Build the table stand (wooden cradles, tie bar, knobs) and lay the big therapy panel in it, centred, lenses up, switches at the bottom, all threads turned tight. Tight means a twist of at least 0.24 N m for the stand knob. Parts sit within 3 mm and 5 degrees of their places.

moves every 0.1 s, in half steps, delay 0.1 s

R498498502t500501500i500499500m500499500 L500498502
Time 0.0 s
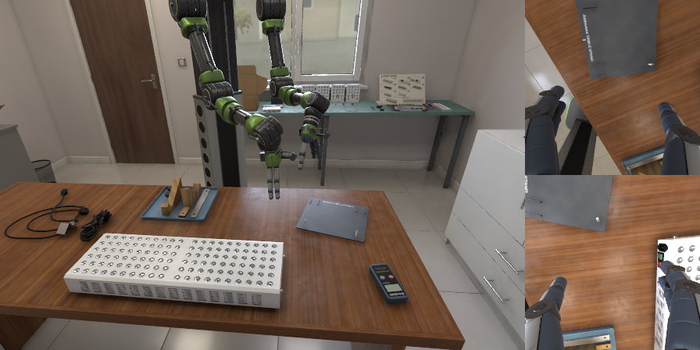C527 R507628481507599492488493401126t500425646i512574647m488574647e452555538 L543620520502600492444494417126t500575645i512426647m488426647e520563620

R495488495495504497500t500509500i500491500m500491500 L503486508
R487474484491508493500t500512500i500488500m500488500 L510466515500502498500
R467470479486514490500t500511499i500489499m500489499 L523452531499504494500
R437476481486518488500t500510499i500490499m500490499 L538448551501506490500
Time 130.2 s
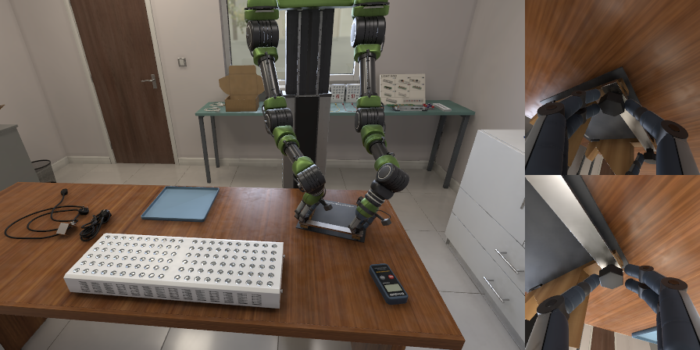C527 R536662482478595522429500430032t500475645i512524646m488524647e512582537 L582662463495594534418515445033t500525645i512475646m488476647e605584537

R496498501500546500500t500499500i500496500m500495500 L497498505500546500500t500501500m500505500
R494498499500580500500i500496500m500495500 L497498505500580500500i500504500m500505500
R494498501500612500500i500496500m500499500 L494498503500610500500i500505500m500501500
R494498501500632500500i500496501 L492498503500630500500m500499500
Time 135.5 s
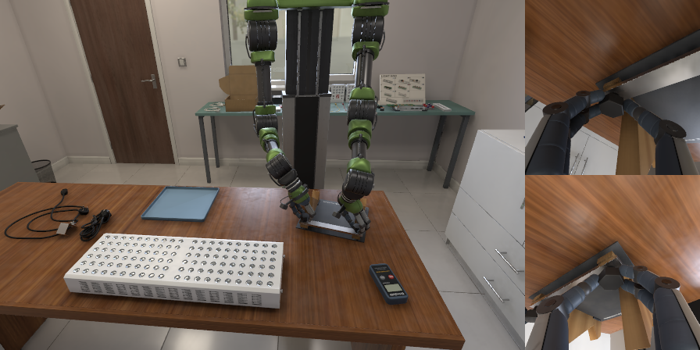C527 R535662483527595516452499588027t500474645i512517646m488518646e499597576 L581663464533594495469515594026t500522645i512481646m488479646e591576528

hold
R500496498498506500500 L504496501
hold
hold
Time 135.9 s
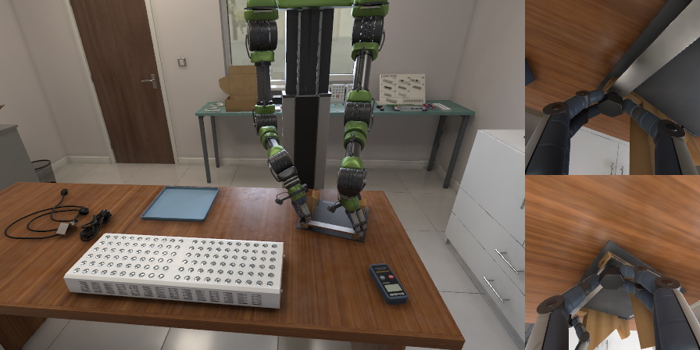C527 R535662483530595510467500595026t500475645i512518646m488519646e499597578 L581663464532594491485515598026t500522645i512480646m488478646e590577529

Rt500506499i500495499m500495499 L504496501498498500500t500494498i500505498m500506498
R498496498498494502500t500501500i500499500m500499500 L504496499498494500500t500501500i500501500m500500501
R498496498498482502500t500499500i500501500m500501500 L504496499498482500500t500501500i500498500m500498500
R500498498498466502500t500497500i500503500m500503500 L504496499498464498500t500502500i500497500m500497500
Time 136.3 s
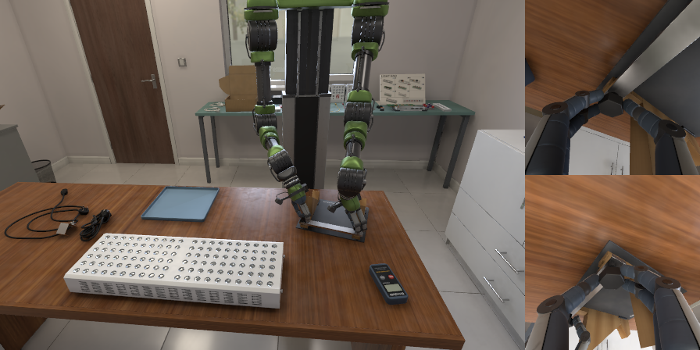C527 R535662482529595511466500594029t500474646i512520647m488520647e499597578 L581663464533594491483515597028t500523645i512479646m488477647e590576529

R500500498500432502500t500496499i500503499m500503499 L504498497500432498500t500503500i500496500m500496500
R501500496500400502500i500503499m500503499 L503498495500400500500t500505500i500494500m500495500
R503498495500376500500t500499500 L503498495500378500500i500494500m500497500
R505498495500366498500t500501500i500505500m500504500 L501498496500366500500i500496500
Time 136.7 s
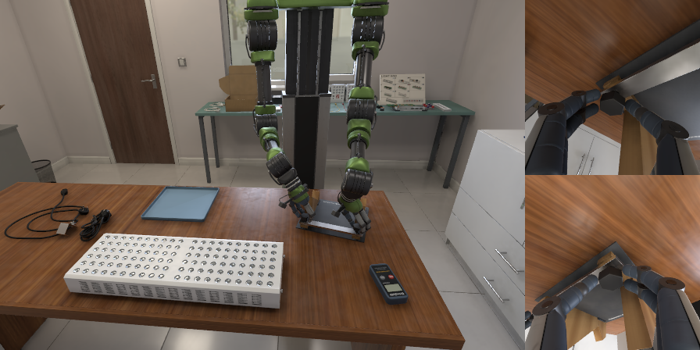C527 R535662482522595520435499576036t500470645i512522646m488524646e500596571 L582663464534594503450515585037t500527645i512474647m488473647e591572524

R508496497500362498500 L504498497500364500500i500499500
R508496499500362498500i500504501 L504496497500362500500
R508494501500362498500m500502501 L506496499500362500500
R507494503500362500500 L506496501500362502500
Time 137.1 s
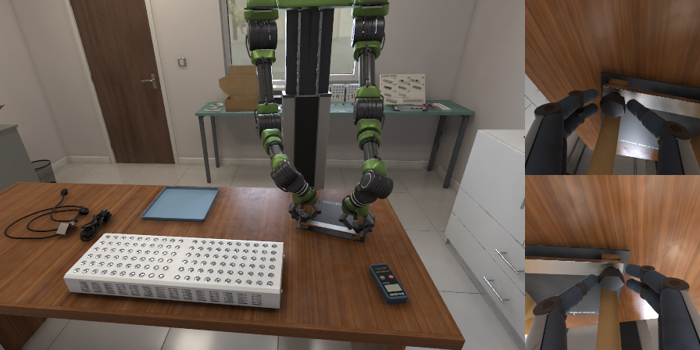C527 R535662482503595530401499511039t500471645i512527646m488527646e503591553 L582663463524594526406516529040t500529645i512472647m488472647e597571521

R507496503502362500500m500501500 L507498503500364502500
R507496505502370500500t500500501 L505498503498370502500
R505496503502404500500 L503496504498406500500
R503496504 L500496502500446500500
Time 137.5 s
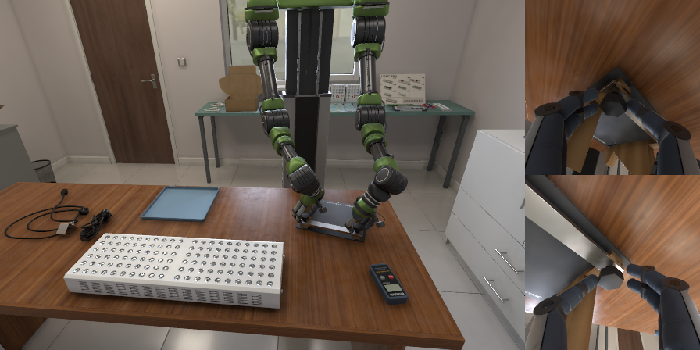C527 R536662482482595524419499441040t500471645i512528647m488528646e510584539 L583663463500594535411516458040t500529645i512472647m488472647e604581532

hold
L498498500500494500500
L498500502
hold
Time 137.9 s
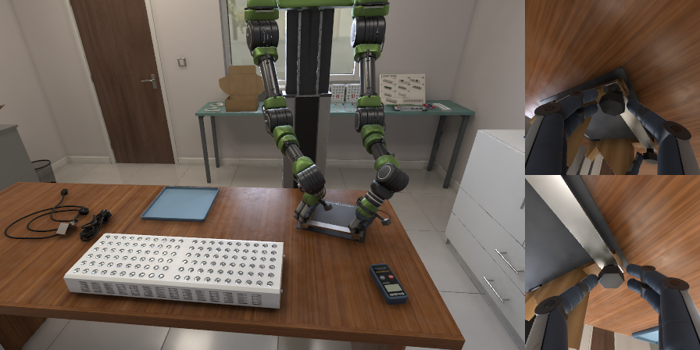C527 R536662482478595522429500429040t500471646i512528647m488528646e512582537 L582663463495594534418516444040t500529645i512472647m488472647e605584537

Rt500506500i500494500m500496501 Lt500495500i500505500m500506500
Rt500501500 L501498504500502500500
R498498502500504500500i500494500m500495500 L501498504500506500500t500495500i500505500m500506500
R498500502500510500500i500494500m500494500 L498500502500510500500t500501500i500505500m500506500
